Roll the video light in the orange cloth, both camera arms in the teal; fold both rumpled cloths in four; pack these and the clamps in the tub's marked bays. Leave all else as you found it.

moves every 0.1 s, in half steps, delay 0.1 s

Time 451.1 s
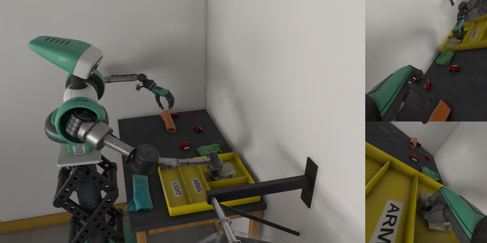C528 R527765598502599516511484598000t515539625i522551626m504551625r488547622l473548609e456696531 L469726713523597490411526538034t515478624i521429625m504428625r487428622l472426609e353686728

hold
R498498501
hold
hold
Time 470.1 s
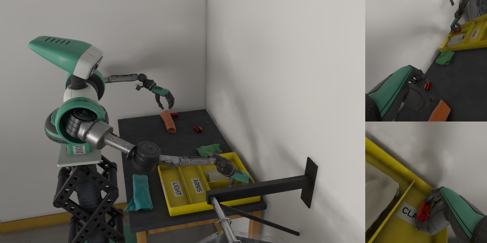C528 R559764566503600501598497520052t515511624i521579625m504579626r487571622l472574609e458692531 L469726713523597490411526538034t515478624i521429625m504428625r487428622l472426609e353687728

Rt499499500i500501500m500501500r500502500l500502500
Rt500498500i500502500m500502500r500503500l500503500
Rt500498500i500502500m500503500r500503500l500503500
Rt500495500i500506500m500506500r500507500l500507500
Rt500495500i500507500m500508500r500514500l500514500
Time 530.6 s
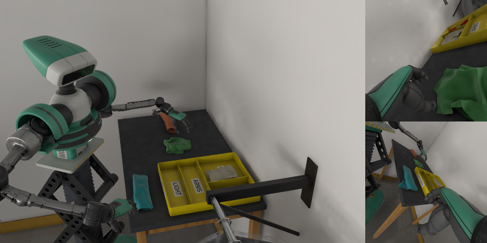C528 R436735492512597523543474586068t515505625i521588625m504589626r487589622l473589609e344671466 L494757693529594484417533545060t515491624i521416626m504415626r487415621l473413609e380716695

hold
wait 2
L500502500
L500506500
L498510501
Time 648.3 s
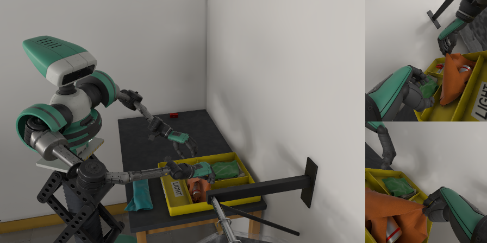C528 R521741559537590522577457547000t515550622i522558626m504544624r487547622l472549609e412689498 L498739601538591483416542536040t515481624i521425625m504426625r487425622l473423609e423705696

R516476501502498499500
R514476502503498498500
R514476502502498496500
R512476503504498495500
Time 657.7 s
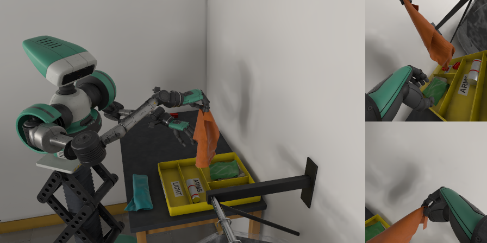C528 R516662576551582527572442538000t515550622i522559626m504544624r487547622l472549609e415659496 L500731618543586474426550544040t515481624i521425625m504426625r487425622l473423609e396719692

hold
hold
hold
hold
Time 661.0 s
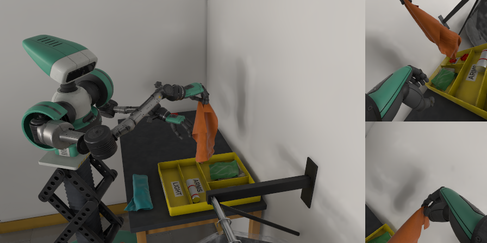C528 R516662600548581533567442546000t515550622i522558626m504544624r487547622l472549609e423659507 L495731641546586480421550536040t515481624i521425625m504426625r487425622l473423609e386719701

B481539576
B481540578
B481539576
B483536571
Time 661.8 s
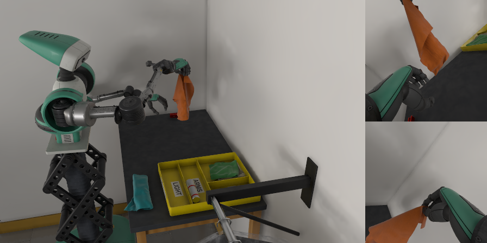C528 R494662687533582548545442568000t515550622i522558626m504544624r487547622l472549609e443659565 L459731716551586498414551504040t515481624i521425625m504426625r487425622l473423609e335719731

hold
hold
hold
hold
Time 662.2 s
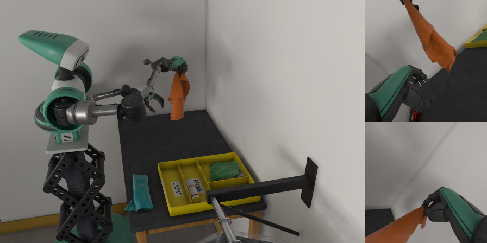C528 R491662692531582549543442569000t515550622i522558626m504544624r487547622l472549609e444659572 L456731721551586499414551501040t515481624i521425625m504426625r487425622l473423609e329719733

hold
hold
hold
hold
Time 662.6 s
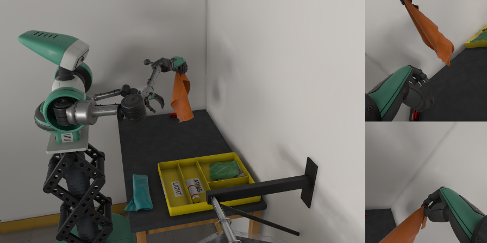C528 R491662692531582549543442569000t515550622i522558626m504544624r487547622l472549609e444659572 L456731721550586499414550501040t515481624i521425625m504426625r487425622l473423609e329719733

hold
hold
hold
hold
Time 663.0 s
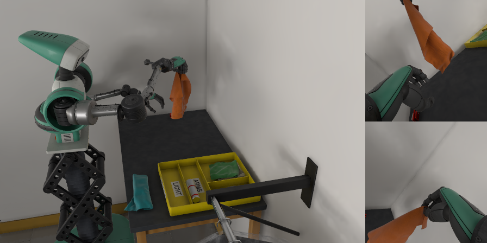C528 R491662691531582549544442569000t515550622i522558626m504543624r487547622l472549609e444659572 L456731720550586499414550501040t515481624i521425625m504426625r487425622l473423609e329719733

hold
hold
hold
hold
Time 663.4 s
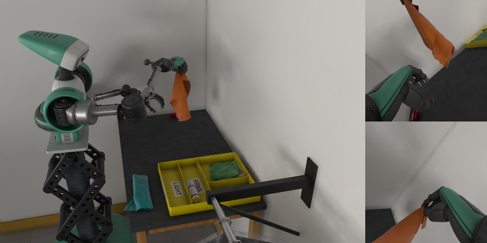C528 R491662692531582549543442569000t515550622i522558626m504544624r487547622l472549609e444659572 L456731720550586499414550501040t515481624i521425625m504426625r487425622l473423609e329719733

hold
hold
hold
hold
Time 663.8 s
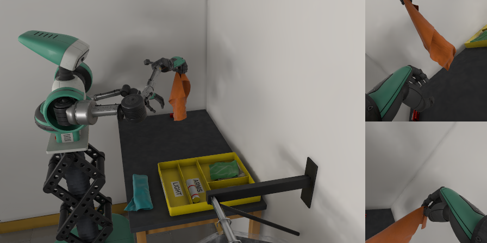C528 R491662692531582549543442569000t515550622i522558626m504544624r487547622l472549609e444659572 L456731721550586499414550501040t515481624i521425625m504426625r487425622l473423609e329719733

hold
hold
hold
hold
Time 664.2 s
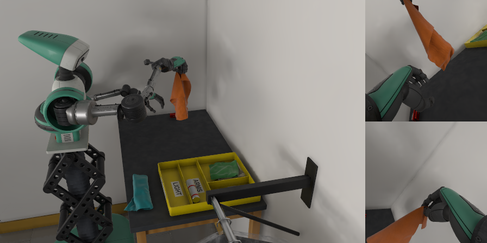C528 R491662692531582549543442569000t515550622i522558626m504544624r487547622l472549609e444659572 L456731720550586499414550501040t515481624i521425625m504426625r487425622l473423609e329719733

hold
hold
hold
hold
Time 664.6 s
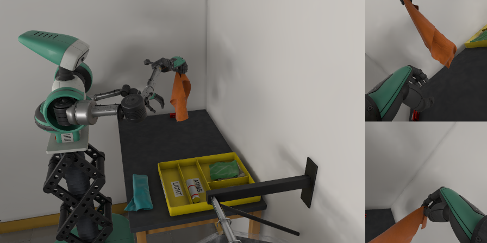C528 R491662692531582549543442569000t515550622i522558626m504544624r487547622l472549609e444659572 L456731721550586499414550501040t515481624i521425625m504426625r487425622l473423609e329719733

hold
hold
hold
hold
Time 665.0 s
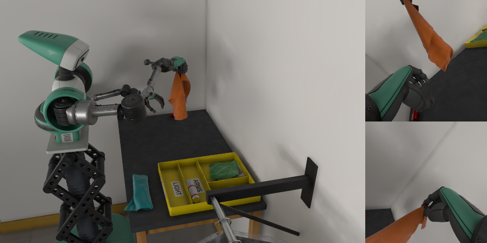C528 R491662692531582549543442569000t515550622i522558626m504544624r487547622l472549609e444659572 L456731721550586499414550501040t515481624i521425625m504426625r487425622l473423609e329719733

hold
hold
hold
hold
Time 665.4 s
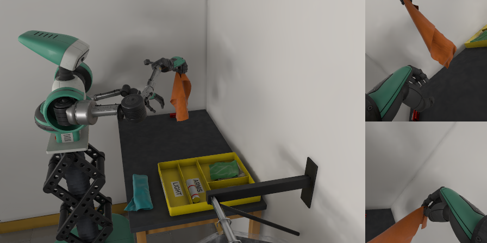C528 R491662692531582549543442569000t515550622i522558626m504544624r487547622l472549609e444659572 L456731720550586499414550501040t515481624i521425625m504426625r487425622l473423609e329719733

hold
hold
hold
hold
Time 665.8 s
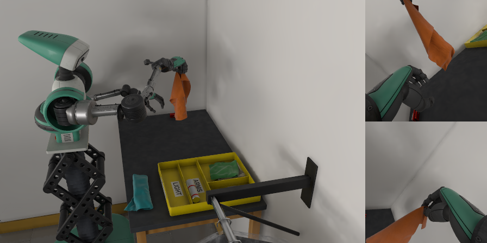C528 R491662692531582549543442569000t515550622i522558626m504544624r487547622l472549609e444659572 L456731720550586499414550501040t515481624i521425625m504426625r487425622l473423609e329719733

hold
hold
R512508506500502500500 L497500502
R525518514 L495500504
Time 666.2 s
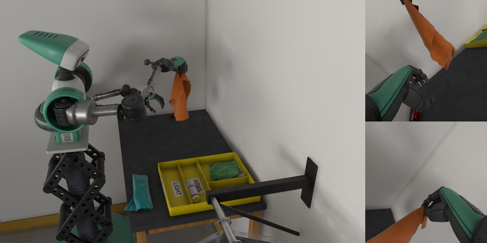C528 R492662692531581549544442569000t515550622i522558626m504543624r487547622l472549609e444659572 L456731721550586499414550501040t515481624i521425625m504426625r487425622l473423609e329719733

R537530520500504500500 L492500506500500503500
R544536522500506500500 L490500507
R544542522500506500500 L489502508500500503500
R537544520500506500500 L489502508500500503500
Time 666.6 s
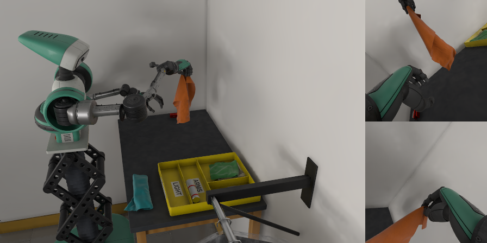C528 R499668695532582548546442568000t515550622i522558626m504544624r487547622l472549609e445661577 L454731722549587499413549501040t515481624i521425625m504426625r487425622l473423609e328718733

R526544515500506500500 L487502510501500504500
R517546512500506500500 L487502510
R508550511498506501500 L487504510500500503500
R503552508495508504500e498516511 L487506510498498504500
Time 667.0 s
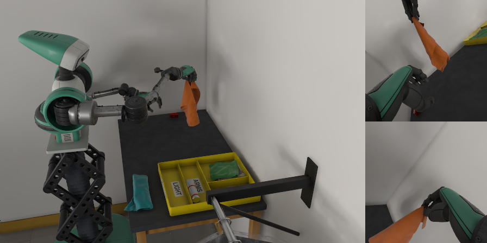C528 R505678699534582546549443566000t515550622i522558626m504544624r487547622l472549609e445665582 L452732724547588500412547501040t515481624i521425625m504426625r487425622l473423609e325716735

R500556507494510505500e499514516 L487506510499498506500
R498558507492510506500 L484506509501498504500
R499560506492510506500 L484508509501498504500
R498556504492510506500 L484508509499498506500
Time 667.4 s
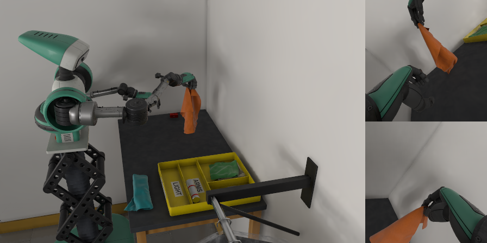C528 R505689700533585540555448565000t515550622i522558626m504544624r487547622l472549609e444669585 L449734726545590500410545500040t515481624i521425625m504426625r487425622l473423609e323714735

R493550500492510506500 L486508508500498507500
R482542496490508507500 L486508508
R467536492490506507500 L486508505501498504500
R453534488492506509500 L486508505499498506500
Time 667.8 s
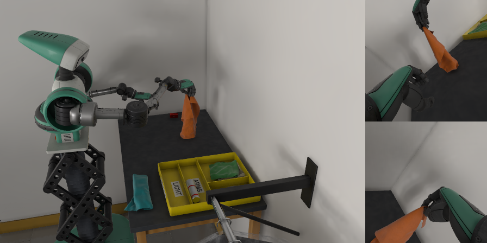C528 R503700699532589533562455564000t515550622i522559626m504544624r487547622l472549609e444673587 L446736728541591500409541499040t515481624i521425625m504426625r487425622l473423609e321713735

R446532485492508509500e501504484 L486506505499498506500
R445528484490508510500t501508497i499489496m501499500 L486508505501498504500
R447526482492506509500t502510495i498488495m501498499 L485508504501500504500
R450526483492506509500t502512494i498486495 L486508505501500504500
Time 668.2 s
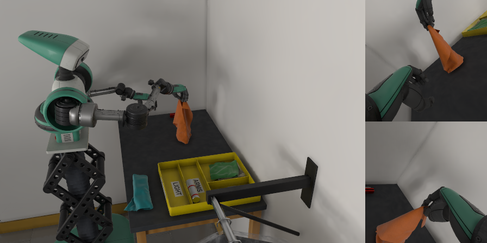C528 R492706696528593526567462563000t515550622i522559626m504544624r487547622l472549609e444675585 L443737729538593501408538498040t515481624i521425625m504426625r487425622l473423609e319712735

R453524480492506509500t502514493i498485494m500497498 L486506505
R453522480492506509500t502517492i498484494 L488506504500500503500
R454520479493506508500t503518491i498483494m500496498 L488506504500500503500
R458516481493504508500t502515493i498485494m501498498 L491504504500500503500
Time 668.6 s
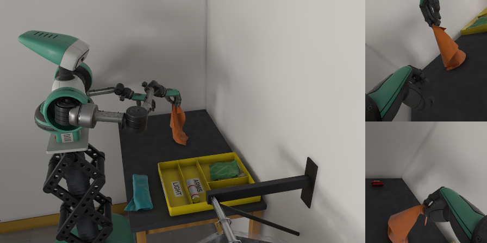C528 R482711692523595520572469562000t515550622i522559626m504543624r487547622l472549609e444677582 L440739730536593501407536498040t515481624i521425625m504426625r487425622l473423609e317711735

R468512484495504506500t501507497i499488496m501500500 L492504503500500503500
R476508488496502505500t501504498i499490496e501496494 L494502502
R485504494497502502500i499490497
hold
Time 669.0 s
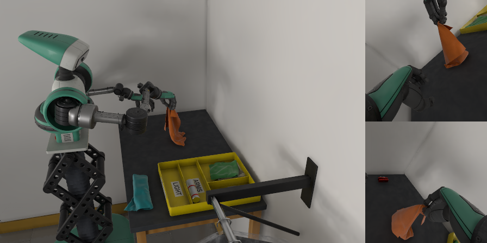C528 R476713689520596517575474561000t516550622i522559626m505544624r487547622l472549609e444678580 L439740730534594501406534498040t515481624i521425625m504426625r487425622l473423609e316710735

L500500500
hold
R500500500
hold
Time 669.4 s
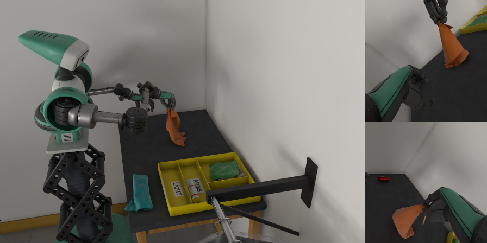C528 R475714689520597516575474561000t516549622i522558626m505543624r487547622l472549609e444677580 L439740730534594501406534498040t515481624i521425625m504426625r487425622l473423609e316710735

hold
hold
hold
hold
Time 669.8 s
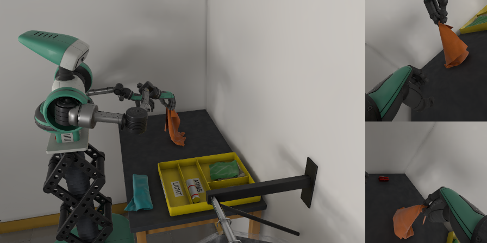C528 R475714689520597516575474561000t516549622i522558626m505543624r487547622l472549609e444677580 L439740730534594501406534498040t515481624i521425625m504426625r487425622l473423609e316710735

hold
hold
hold
hold
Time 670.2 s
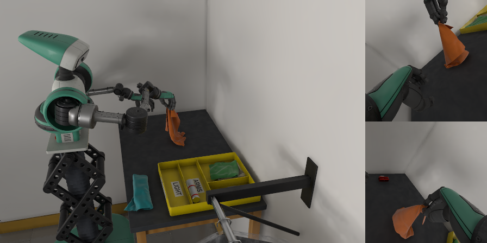C528 R475714689520597516575474561000t516549622i522558626m505543624r487547622l472549609e444677580 L439740730534594501406534498040t515481624i521425625m504426625r487425622l473423609e316710735

hold
hold
hold
hold
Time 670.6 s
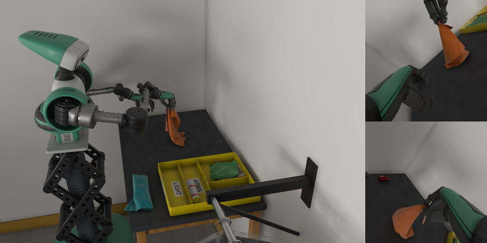C528 R475714689520597516575474561000t516549622i522558626m505543624r487547622l472549609e444677580 L439740730534594501406534498040t515481624i521425625m504426625r487425622l473423609e316710735

hold
hold
hold
hold
